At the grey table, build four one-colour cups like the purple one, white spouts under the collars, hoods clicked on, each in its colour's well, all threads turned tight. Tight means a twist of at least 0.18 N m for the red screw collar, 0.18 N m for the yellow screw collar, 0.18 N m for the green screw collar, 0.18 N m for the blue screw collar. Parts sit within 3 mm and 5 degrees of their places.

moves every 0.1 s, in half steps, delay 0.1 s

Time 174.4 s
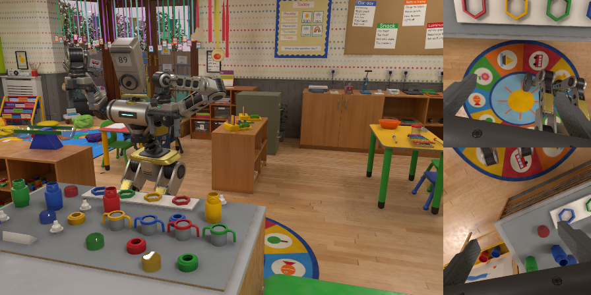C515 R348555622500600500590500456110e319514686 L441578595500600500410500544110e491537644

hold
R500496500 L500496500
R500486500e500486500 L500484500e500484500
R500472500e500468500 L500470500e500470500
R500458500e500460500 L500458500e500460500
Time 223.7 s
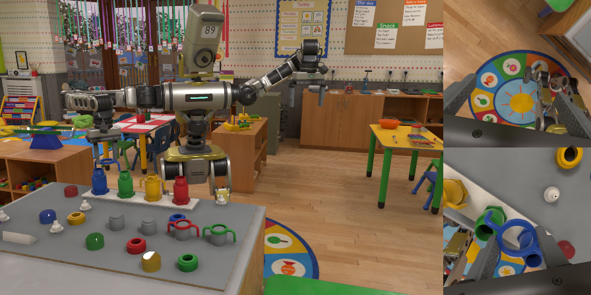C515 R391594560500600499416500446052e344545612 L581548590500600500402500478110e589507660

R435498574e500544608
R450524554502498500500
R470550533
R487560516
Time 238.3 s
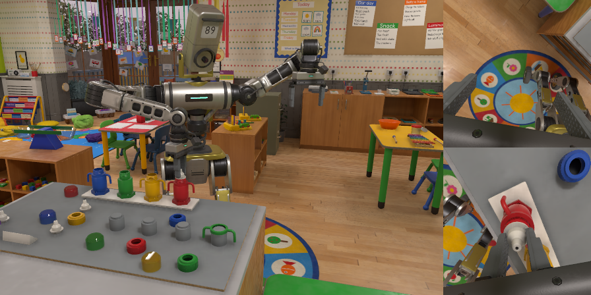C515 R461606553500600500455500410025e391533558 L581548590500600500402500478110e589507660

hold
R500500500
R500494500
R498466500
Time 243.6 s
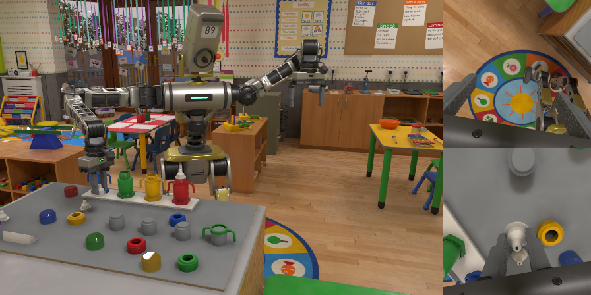C515 R397610529500600500455500411025e355540585 L581548590500600500402500478110e589507660

R572476563
R574476563
R574476563e515480482
R572476563e522476475
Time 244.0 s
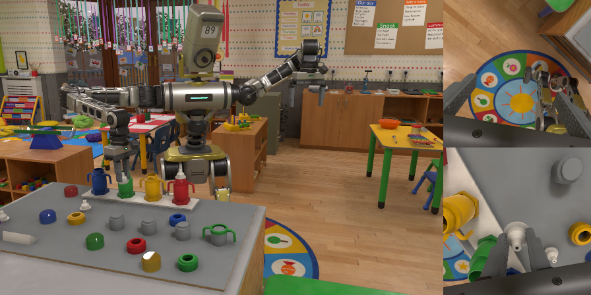C515 R413605543500600500455500410025e356539585 L581548590500600500402500478110e589507660

R572474563e523482472
R569480561
R551504543
R530524525
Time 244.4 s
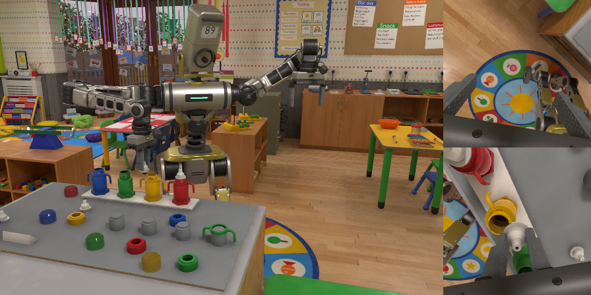C515 R429600557500600500455500410025e361534579 L581547590500600500402500478110e589507660

R512520510
R504508503
hold
hold
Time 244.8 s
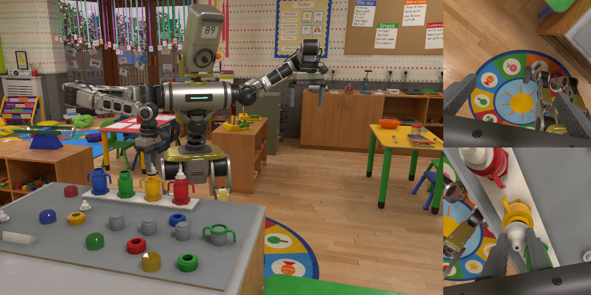C515 R433603561500600500455500411025e364535576 L581548590500600500402500478110e589507660

R498512498
R498522498
R498516500
hold
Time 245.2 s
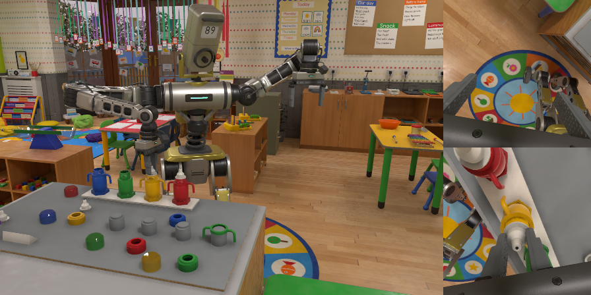C515 R433606560500600500455500410025e364536575 L581548590500600500402500478110e589507660

hold
R500502500500500500525
hold
hold
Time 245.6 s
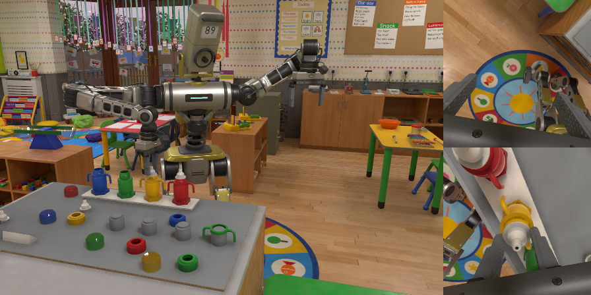C515 R433606560500600500455500410050e364536576 L581548590500600500402500478110e589507660

hold
R500482500
R498452500
R479440492498506500500
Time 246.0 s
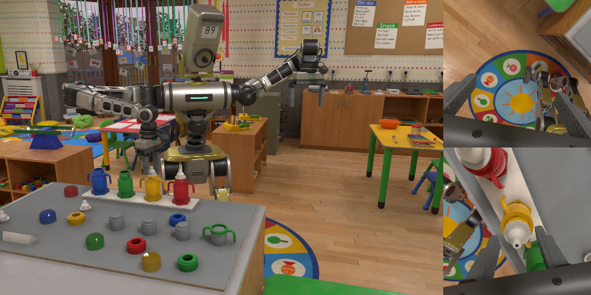C515 R433604560500600500455500410050e364536576 L581548590500600500402500478110e589507660

R450450483496516497500
R425474475497524493500
R412502471497528493500
R408520468495530493500
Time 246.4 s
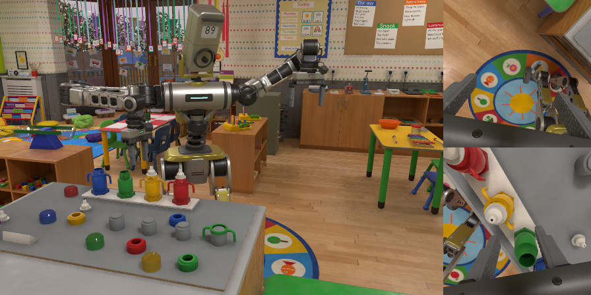C515 R421595556504600498444500417050e355536586 L581548590500600500402500478110e589507660

R408524468493530493500
R406524468493530495500
R406522466492530497500
R406522466494530497500
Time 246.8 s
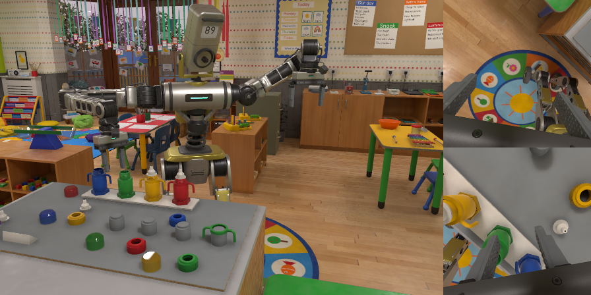C515 R400600549508599492426500433050e346543603 L581548590500600500402500478110e589507660

R406522468493530495500
R406522468493528495500
R406522468492528497500e497512530
R406522468492530499500e498512522
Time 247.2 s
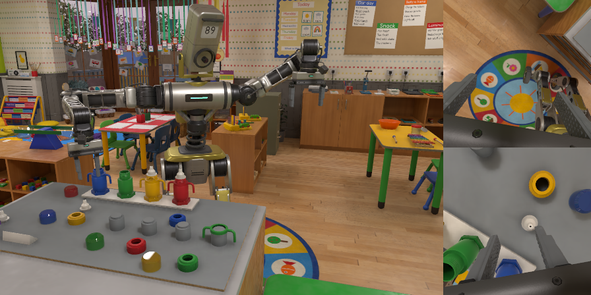C515 R379605541509598485413501451050e343546613 L581548590500600500402500478110e589507660

R406522466490530498500e499510516
R406522466490530498500
R404522467490530498500
R404522467492530499500
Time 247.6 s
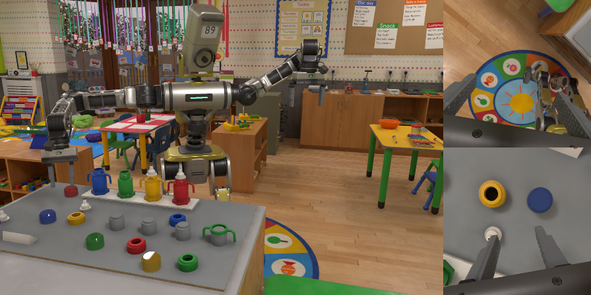C515 R358610533507597477404500472050e343548617 L581548590500600500402500478110e589507660

R404522467492530499500
R406522468490530498500
R404522467490530500500
R406522468492528501500
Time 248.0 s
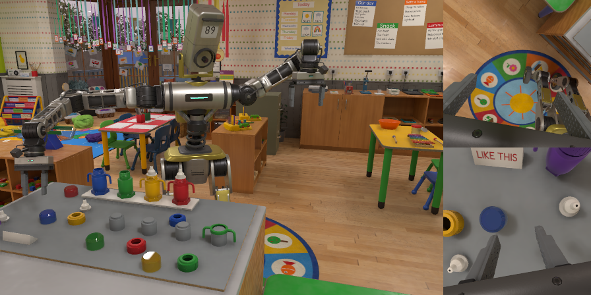C515 R337615526502595470400501495050e343547613 L581548590500600500402500478110e589507660

R408520468491528503500
R416518471491526503500
R431516476494522501500
R456510482496514501500
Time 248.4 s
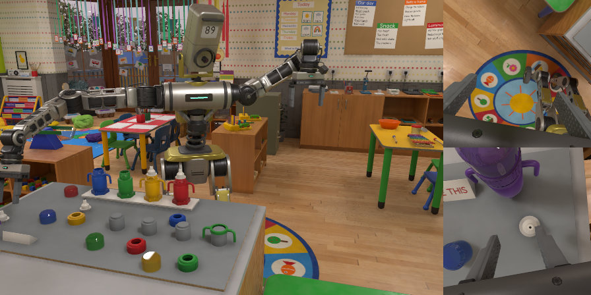C515 R317619519495593464401500515050e346545604 L581548590500600500402500478110e589507660

R483504493498506502500
R496500499
hold
hold
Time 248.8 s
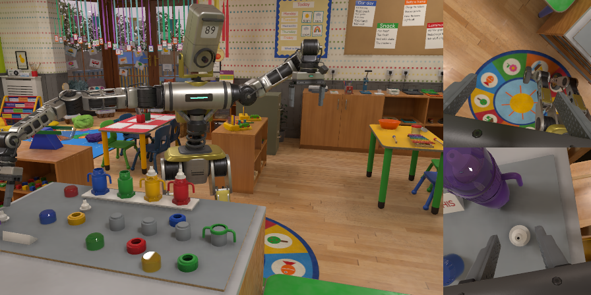C515 R313620518492593463402500520050e348546599 L581548590500600500402500478110e589507660

hold
R502526500
R502552500
R502554500
R500542500
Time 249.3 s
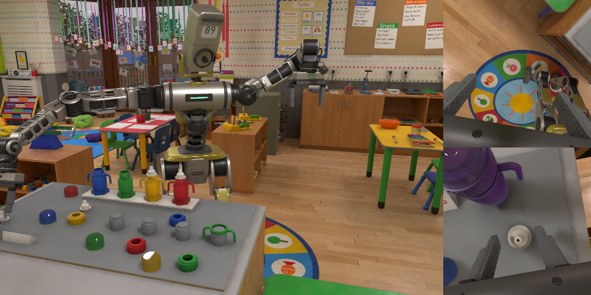C515 R313627518493593464402500520050e349547597 L581548590500600500402500478110e589507660

R500522500
R500506500500500500471
hold
hold
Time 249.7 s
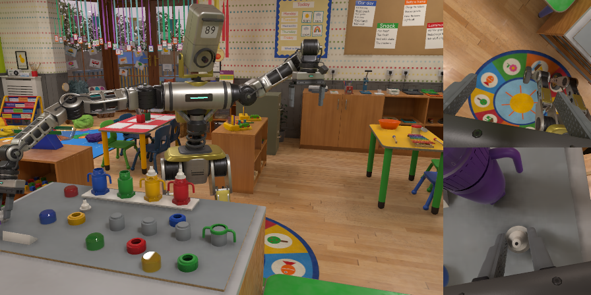C515 R313631518493593463402500520025e350549594 L581548590500600500402500478110e589507660

hold
R502496502
R512476510500494500495
R527456521500484500500
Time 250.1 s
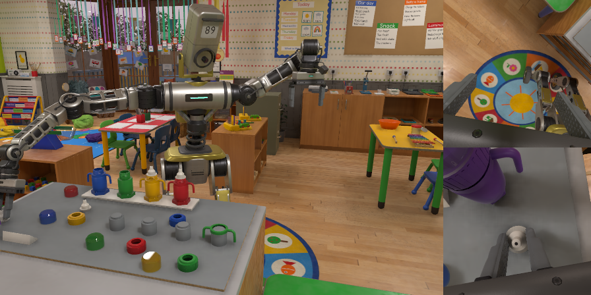C515 R314631518493593464402500519025e350549595 L581548590500600500402500478110e589507660

R548452539500472500500
R567462556500462500500
R577466562500456498500
R580466565500454498500
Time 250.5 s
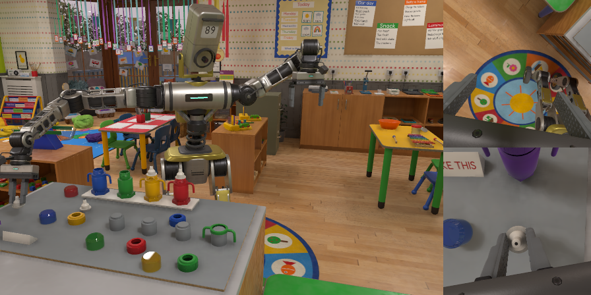C515 R325621528501593462400499496025e344546612 L581548590500600500402500478110e589507660

R580466566500454498500
R580466566500454498500
R580468566500456498500
R580468566502456498500e506504560
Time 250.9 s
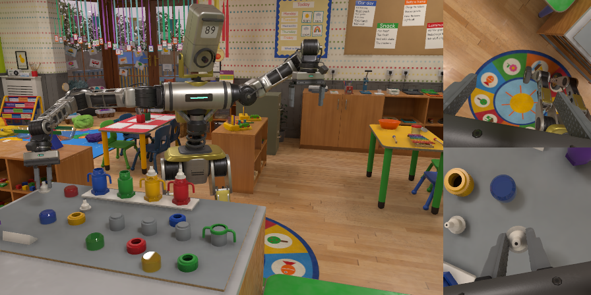C515 R343613543514593465407499463025e342547630 L581548590500600500402500478110e589507660

R580468566502454498500e509506556
R580468566500454498500e511506555
R580466568500454498500e512500549
R580466568502454498500e511498540
